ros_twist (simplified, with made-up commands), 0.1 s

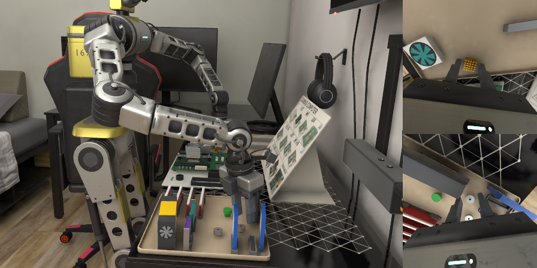R 447 -418 810, 13 11 -98, 63 -78 0, 36. L 366 254 785, 0 0 -100, 93 -37 0, 40. Base. Camera 392 -1267 1228, -6 97 -25, 100 7 2

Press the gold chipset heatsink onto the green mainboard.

right_twist: {linear: {x: 0.000, y: 0.000, z: 0.000}, angular: {x: 0.00, y: 0.00, z: 0.00}}
right_gripper: {position: 0.036}
left_twist: {linear: {x: 0.007, y: -0.003, z: -0.006}, angular: {x: 0.00, y: 0.00, z: 0.00}}
left_gripper: {position: 0.040}
cmd_vel: {linear: {x: 0.000, y: 0.000}, angular: {z: 0.00}}
